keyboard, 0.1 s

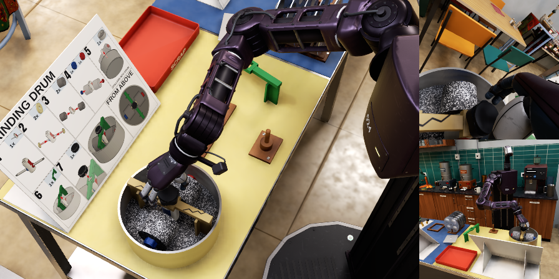R -96 1068 545, 0 100 0, -87 0 -49, 60, tips 12 3 104, 20 76 105, 5 76 105, -8 34 55, -18 32 50. Base. Camera 2060, -1 84 54, 100 1 0

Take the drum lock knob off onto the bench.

> f2 x18 thumb 0 13 0 index 0 -12 0 middle 0 -13 1
